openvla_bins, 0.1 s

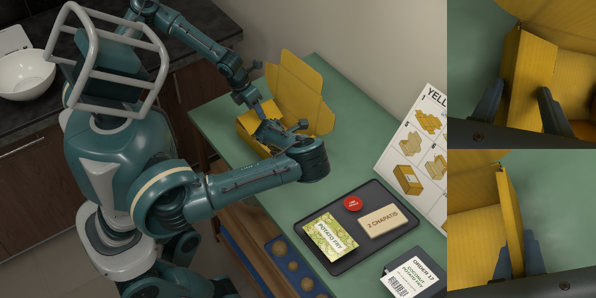R 228 23 1588, 51 33 80, 56 58 -59, 9. L 109 -116 1667, 43 64 64, 47 44 -76, 45. Base. Camera 1243, -10 -66 -74

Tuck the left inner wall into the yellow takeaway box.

128 128 128 128 128 128 18 129 130 131 142 129 122 85 128 128 128
